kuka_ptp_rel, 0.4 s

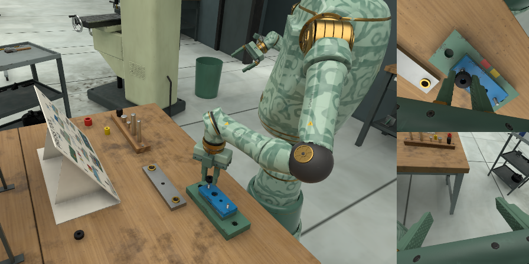R joints -32 23 55 114 -118 89 -111, 272 -483 238, 74 36 -57, 62 -70 37, 110. L joints -2 54 -30 121 75 -103 151, 269 310 92, -1 0 -100, -97 23 1, 26. Torso joints 510. Base. Camera 200 1022 699, 14 -84 -52, -97 -21 8

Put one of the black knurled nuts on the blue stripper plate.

L: PTP_REL {A1 -0.31, A2 -1.31, A3 -0.54, A4 -2.05, A5 -2.13, A6 1.63, A7 -1.75}
L: GRIP(21.1)
